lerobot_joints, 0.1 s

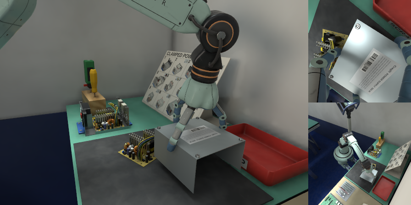R joints 20 26 78 17 70 57, 525 -128 97, -2 22 -97, 12 -97 -23, 139, tips 0 -53 151, 81 35 140, -83 36 139. Torso joints 92. Base. Camera 247 -522 330, 39 87 -31, 91 -41 1
{"j1.pos": 19.8, "j2.pos": 26.4, "j3.pos": 77.7, "j4.pos": 17.1, "j5.pos": 70.4, "j6.pos": 56.7, "grip.pos": 98, "thumb_x.pos": 0.0, "thumb_y.pos": -53.1, "thumb_z.pos": 151.3, "index_x.pos": 81.1, "index_y.pos": 35.1, "index_z.pos": 139.9, "middle_x.pos": -83.2, "middle_y.pos": 35.8, "middle_z.pos": 139.2, "t1.pos": 92.5, "forward.pos": 0.0, "left.pos": 0.0, "turn_left.pos": 0.0}

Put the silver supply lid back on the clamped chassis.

{"j1.pos": 20.1, "j2.pos": 25.0, "j3.pos": 75.5, "j4.pos": 16.7, "j5.pos": 74.0, "j6.pos": 57.7, "grip.pos": 87, "thumb_x.pos": 0.0, "thumb_y.pos": -48.8, "thumb_z.pos": 151.5, "index_x.pos": 40.8, "index_y.pos": 24.7, "index_z.pos": 149.5, "middle_x.pos": -42.2, "middle_y.pos": 26.6, "middle_z.pos": 149.2, "t1.pos": 92.6, "forward.pos": 0.0, "left.pos": 0.0, "turn_left.pos": 0.0}
